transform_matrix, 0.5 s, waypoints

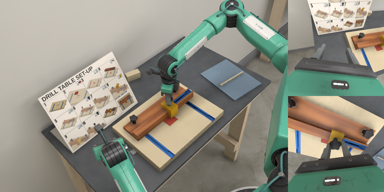R 581 -183 951, -2 -1 -100, 10 -100 1, 35. L 719 185 1019, 53 -52 -67, -71 -70 -2, 70. Base. Camera 251 758 2013, 31 -62 -72, -93 -37 -7
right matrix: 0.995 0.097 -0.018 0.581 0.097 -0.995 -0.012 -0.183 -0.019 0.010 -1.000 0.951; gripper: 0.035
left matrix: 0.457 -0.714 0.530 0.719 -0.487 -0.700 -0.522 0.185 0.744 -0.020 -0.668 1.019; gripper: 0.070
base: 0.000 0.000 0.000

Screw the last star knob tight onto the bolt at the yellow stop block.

right matrix: 0.996 0.088 -0.013 0.581 0.088 -0.996 -0.010 -0.183 -0.013 0.009 -1.000 0.951; gripper: 0.050
left matrix: 0.457 -0.714 0.531 0.718 -0.487 -0.700 -0.522 0.185 0.744 -0.020 -0.668 1.019
